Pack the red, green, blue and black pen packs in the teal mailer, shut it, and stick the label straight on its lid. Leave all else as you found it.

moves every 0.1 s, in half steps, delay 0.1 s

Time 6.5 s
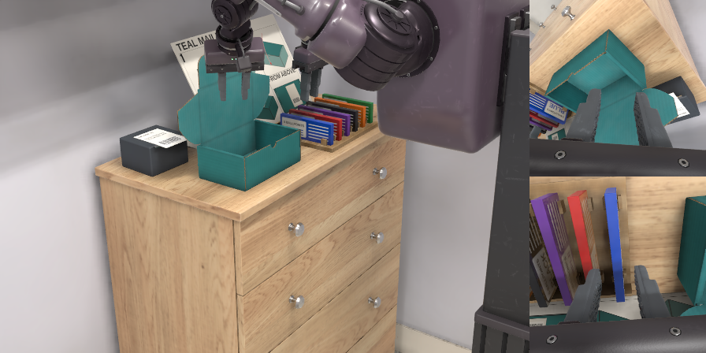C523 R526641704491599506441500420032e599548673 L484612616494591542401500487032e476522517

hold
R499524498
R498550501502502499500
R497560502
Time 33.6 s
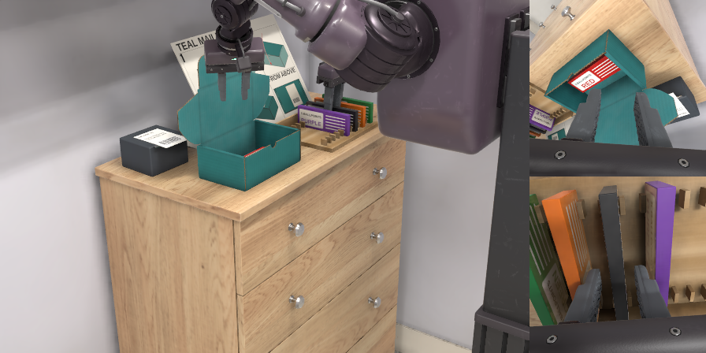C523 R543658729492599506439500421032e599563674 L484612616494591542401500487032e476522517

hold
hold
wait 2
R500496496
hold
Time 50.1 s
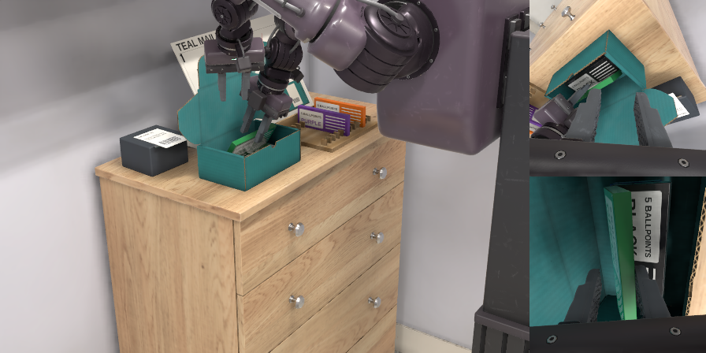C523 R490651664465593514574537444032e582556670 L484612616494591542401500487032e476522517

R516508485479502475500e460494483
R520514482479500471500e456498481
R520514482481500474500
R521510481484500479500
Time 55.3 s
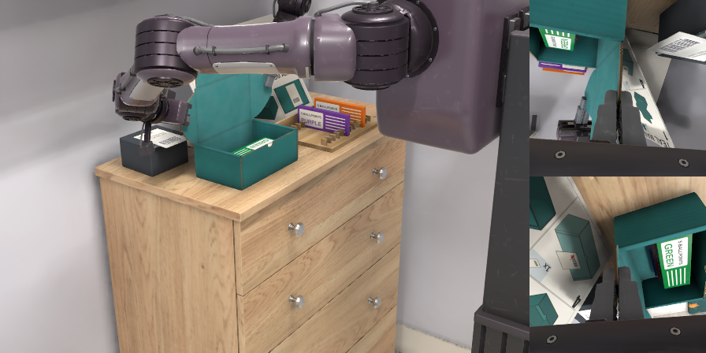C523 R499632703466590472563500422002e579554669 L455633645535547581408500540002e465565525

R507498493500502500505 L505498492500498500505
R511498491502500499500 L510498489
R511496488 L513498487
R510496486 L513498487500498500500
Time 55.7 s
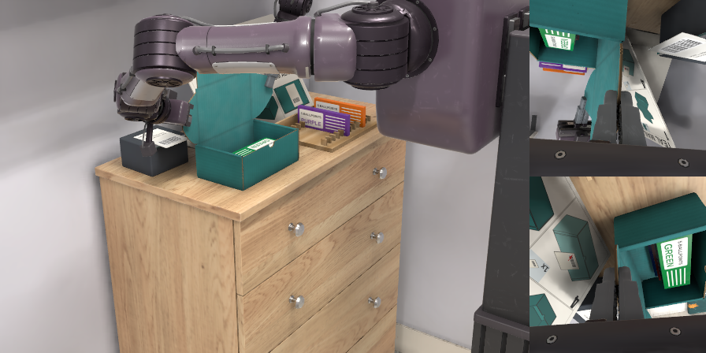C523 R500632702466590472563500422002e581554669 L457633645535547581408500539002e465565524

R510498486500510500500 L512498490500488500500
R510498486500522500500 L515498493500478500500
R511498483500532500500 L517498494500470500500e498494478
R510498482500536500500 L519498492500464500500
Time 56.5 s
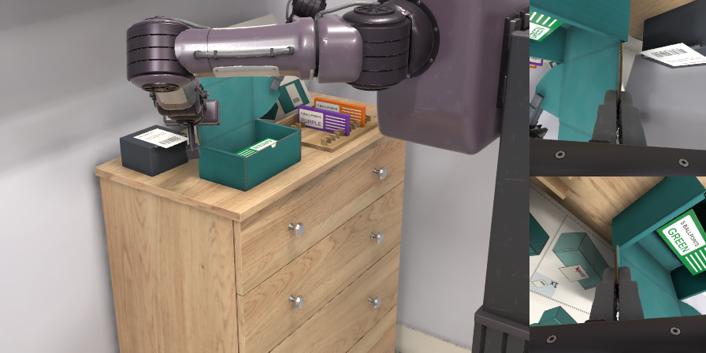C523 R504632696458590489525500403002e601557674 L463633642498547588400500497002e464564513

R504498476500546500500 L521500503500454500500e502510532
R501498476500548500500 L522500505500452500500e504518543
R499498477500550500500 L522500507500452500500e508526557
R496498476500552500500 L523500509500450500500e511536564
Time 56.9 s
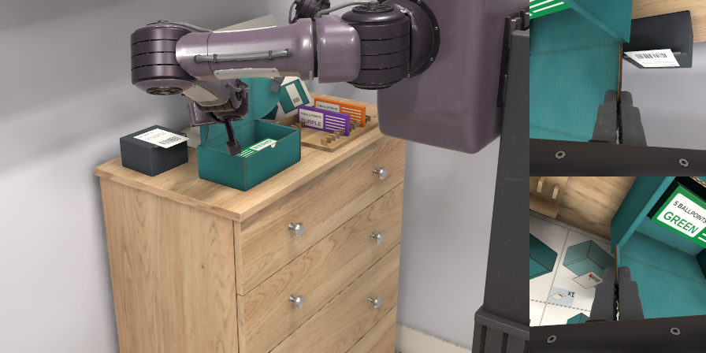C523 R504632692457590505489500401002e607559675 L467633643465547581408500461002e464566518

R499502472502552506500 L524504508501450502500e521552572
R502506470507550515500 L526508507504450507500e529568574
R505510468510546520500 L528514503507454507500e537568571
R508514468511542524500 L529518500509458503505
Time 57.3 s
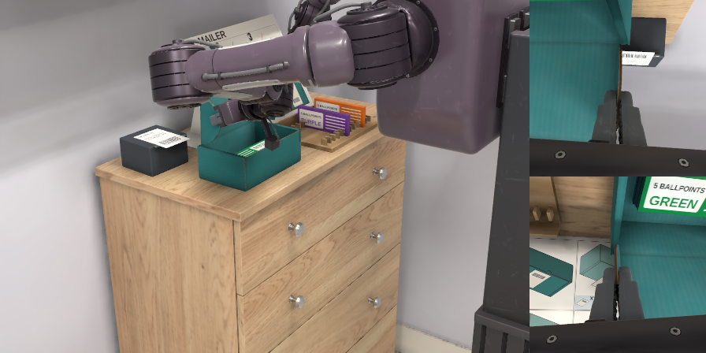C523 R504633686457586526451501413002e607561675 L472634645435543563430499429002e469577533

R510520475512528526500 L526522495509472503500
R511524481514510525505 L521526491508488505500
R515526486513502520500 L515528490506498506500
R515528486515500519500e533516495 L512528490504500507500
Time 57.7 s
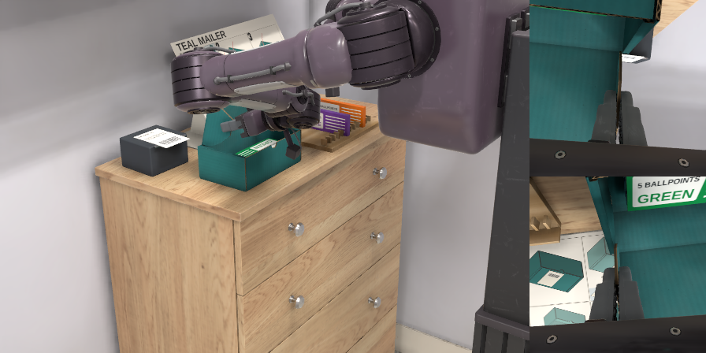C523 R506637682446572543437499422002e613566675 L477638644423534554443501418002e475583544

R513530487514498517500e529512498 L511530491504502507505
R511530491514498517500 L509530492506502506500
R509530492513500516500 L507530493505500504500
R509530492511500514500 L504526495505500504500
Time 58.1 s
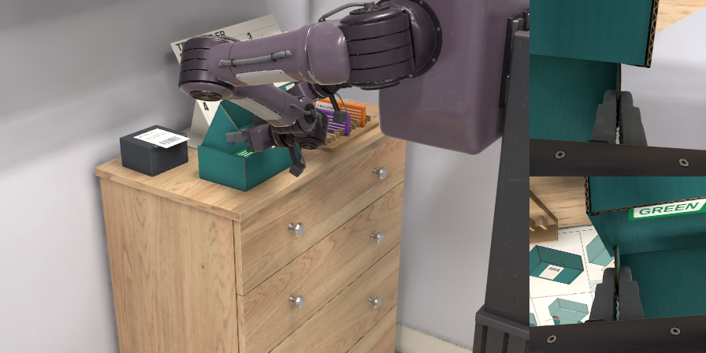C523 R508642680434555551437498422003e622570673 L479644642421524556443502418003e478579552

R507522496508498509500 L501520497502502503500
hold
R502508499
hold
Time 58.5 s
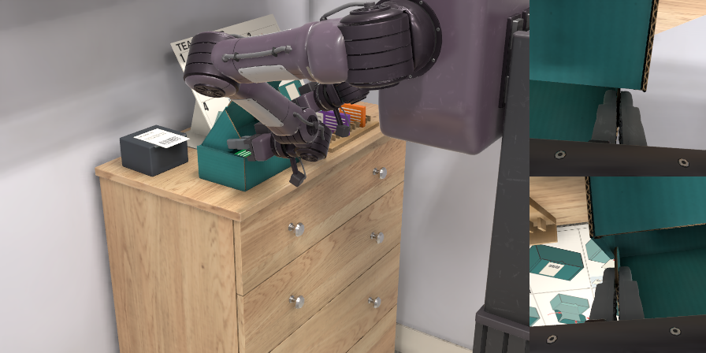C523 R509644680431549553438497422002e621572673 L480646642421521557442502418002e480578554

R501498497500500500500
hold
R499498498
L501502497499500498500
hold
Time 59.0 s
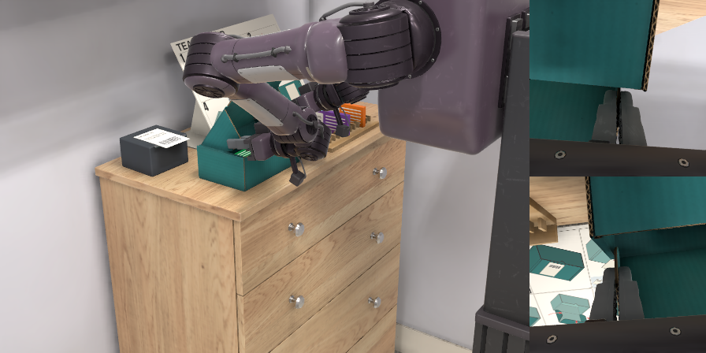C523 R509644680431549553438498422002e622572673 L480646642421522557442502418002e480578554

R501498497500500500540
R501500497500500500540
R501500497500500500540
R501500497500500500540
R501498497500500500540
R501498497500500500527
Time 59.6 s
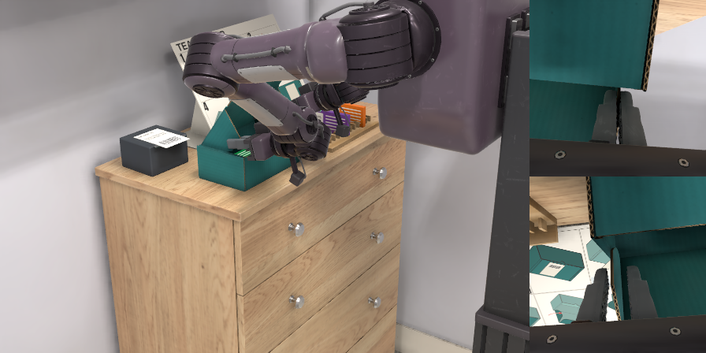C523 R509644680431549553438498422025e622572673 L480646642421522557442502418002e480578554

hold
hold
hold
hold
R503498493500498493500
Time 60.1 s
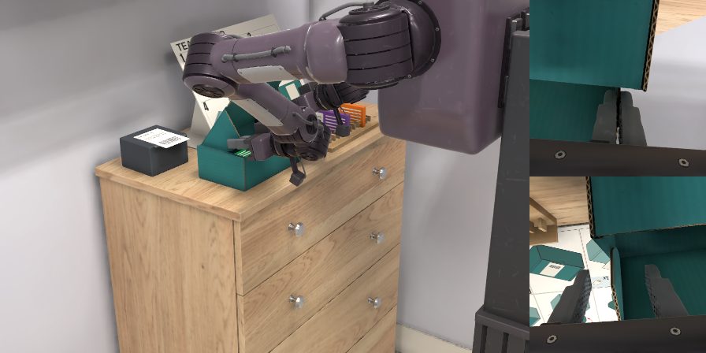C523 R509644680431549553438498422052e622572673 L480646642421522557442502418002e480578554

R512496490502494477500
R521488484503490465500
R525480484504488459500
R527472480504482459500
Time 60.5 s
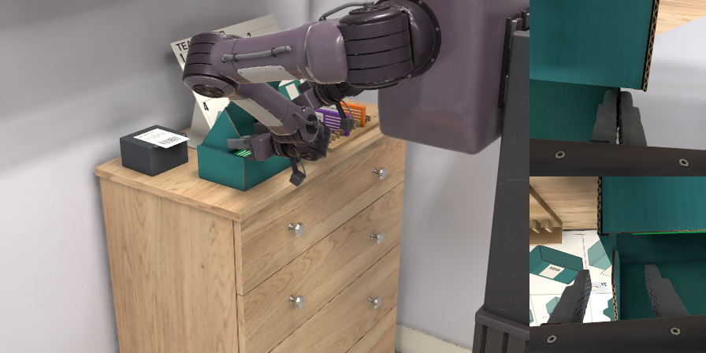C523 R511643678437559551442508419052e623570673 L480646642421522557442502418002e480578554

R523452466507470467500
R520436454510460475500e512466500
R517430446510452482500
R513426444509450485500
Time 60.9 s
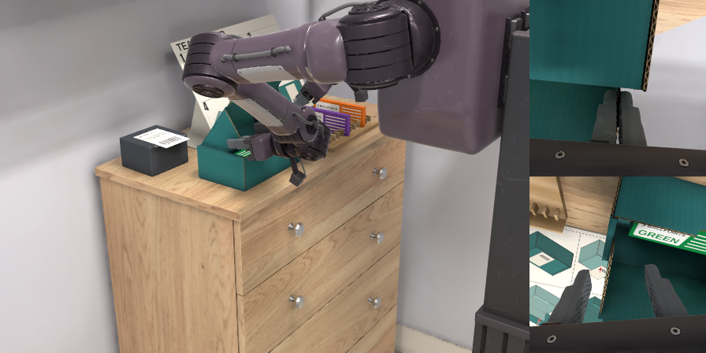C523 R516634671444571542464525410052e624564673 L480646642421522557442502418002e480578554

R512426442509450485500
R506426443507448486500
R489426450508448487500
R466426462509448492500
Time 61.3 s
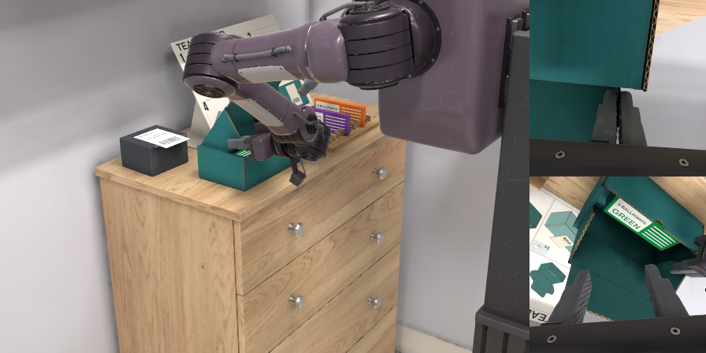C523 R519618660439576524504533406052e630559672 L480646642421522557442502418002e480578554

R435428478507450496500
R413430487506450498500e433468510
R402434492506450498500e417466508
R403452494505452497500e410470504
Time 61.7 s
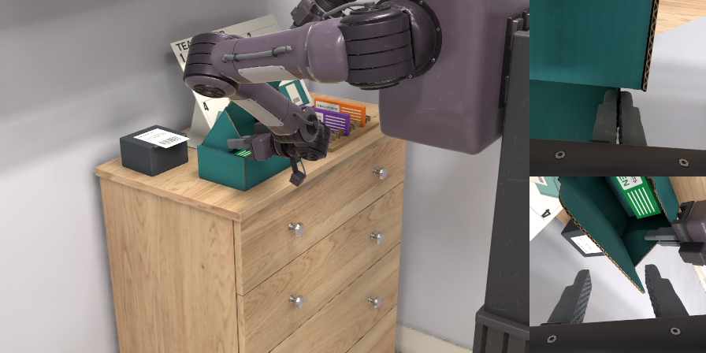C523 R507602655437578504541537417052e621553673 L480646642421522557442502418002e480579554

R413502494502456489500e399482499
R428550496501460480500e389490491
R450574497499470477500e398500485
R472570494500480481500e424506485
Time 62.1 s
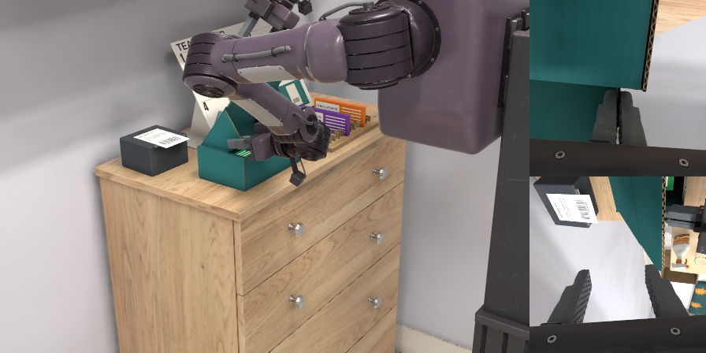C523 R487602654447583484570533436052e599548673 L480646642421522557442502418002e480578554

R503552486502490492500
R525532479
R530530480502502503500
R525536484
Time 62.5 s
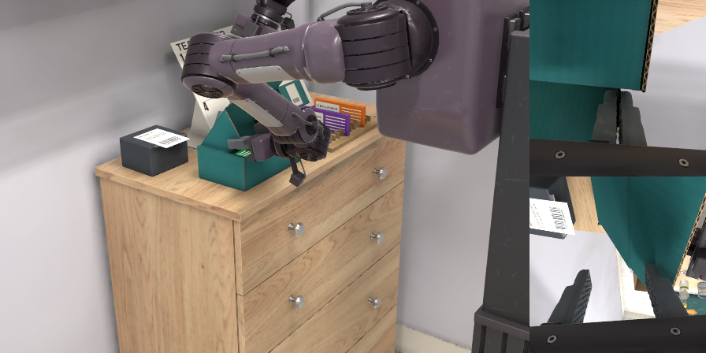C523 R486615651455587480578528444051e593552673 L480646642421522557442502419002e480578554

R518542488503500501500
R512548492
R502550499501500497500
R495546503500500496500
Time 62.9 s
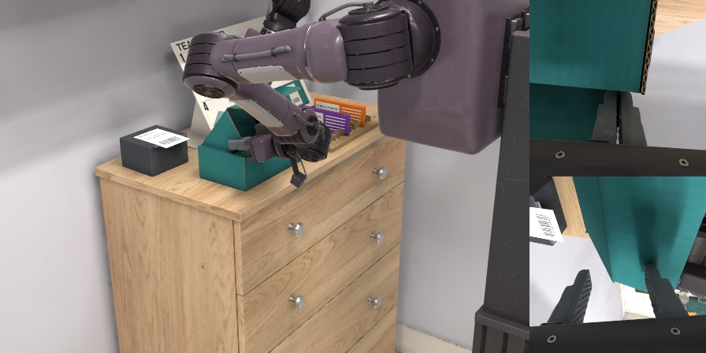C523 R489622650454586481577529444052e595555673 L480647642421522557442502419002e480579554

R492536505
R493526504501502502500
R498516504502502503500
hold
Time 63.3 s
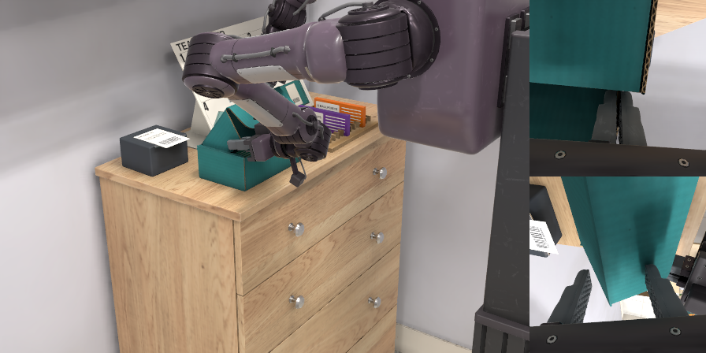C523 R487629651454587480578528444052e593558673 L480647642421523557442502419002e480579554

R502502499
hold
L501498497500500500516
hold
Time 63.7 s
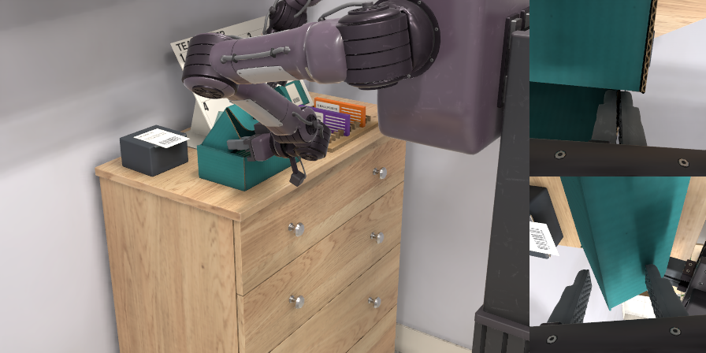C523 R487630651454587481577529444052e593558673 L480646642421523557442502419002e480579554

hold
hold
hold
hold
L506498491
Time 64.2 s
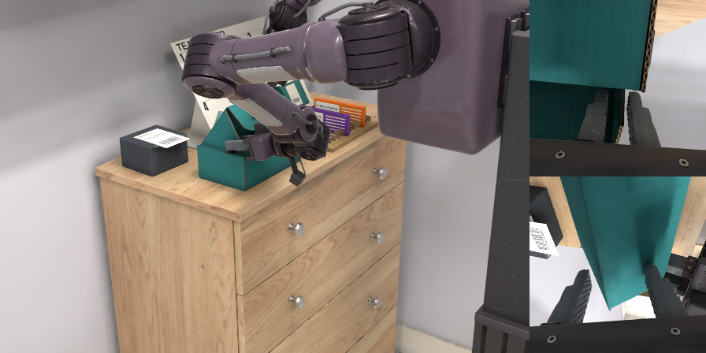C523 R487630651454587481577529444052e593558673 L480646642421523557442502419018e479579554

L525498479500498500500
L540498467
L540498459497500495500
L526498455492504491500
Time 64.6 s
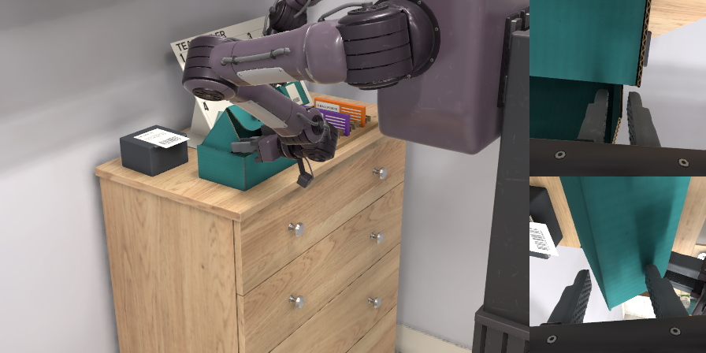C523 R487630651454587481578529444052e593558673 L484646639421523556443502418018e480580554

L494500454484512482500
L470500465478518476500
L457496497480518477500
L454496525484514482500
